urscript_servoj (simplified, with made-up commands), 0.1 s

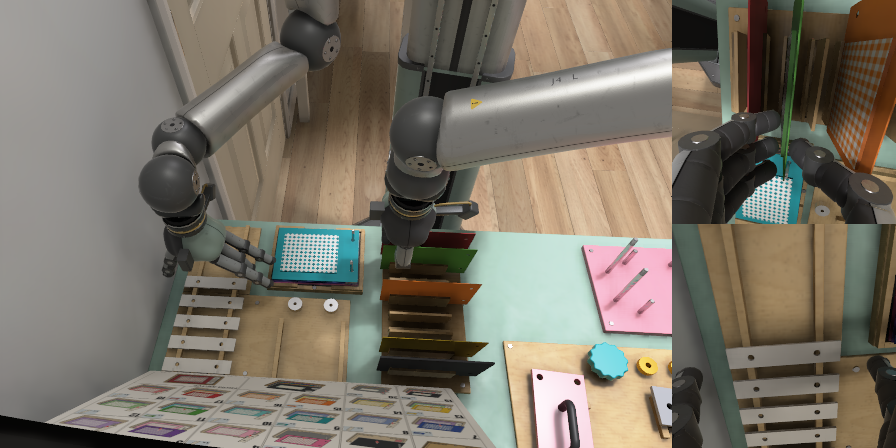R joints 3 -2 25 91 -43 -94 -84, 448 -329 49, 0 1 -100, -20 98 1, 126, tips 0 -76 145, 23 101 131, 0 74 147, -23 103 129. L joints 75 6 -114 94 -64 -7 9, 356 -23 116, -16 -3 -99, 96 21 -17, 7, tips 0 13 145, 23 -12 147, 0 -12 147, -23 -12 147. Torso joints 914. Base. Camera 793 0 783, -55 -17 -82, -26 96 -2
right: servoj([0.0491, -0.0387, 0.4428, 1.5862, -0.7467, -1.6323, -1.4694])
right: rq_move(0)
right: set_thumb([0.000, -0.076, 0.145])
right: set_index([0.023, 0.101, 0.131])
right: set_middle([0.000, 0.074, 0.147])
right: set_ring([-0.023, 0.103, 0.129])
left: servoj([1.3111, 0.1033, -1.9844, 1.6376, -1.1225, -0.1240, 0.1604])
left: rq_move(240)
left: set_thumb([0.000, 0.013, 0.145])
left: set_index([0.023, -0.012, 0.147])
left: set_middle([0.000, -0.012, 0.147])
left: set_ring([-0.023, -0.012, 0.147])
set_torso([0.914])
set_base([0.000, 0.000, 0.0000])

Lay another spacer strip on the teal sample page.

right: servoj([0.0446, -0.0299, 0.4324, 1.5768, -0.7423, -1.6183, -1.4622])
right: set_thumb([0.000, -0.075, 0.145])
right: set_index([0.023, 0.103, 0.128])
right: set_middle([0.000, 0.073, 0.147])
right: set_ring([-0.023, 0.102, 0.129])
left: rq_move(239)
left: set_index([0.023, -0.011, 0.147])
left: set_ring([-0.023, -0.011, 0.146])
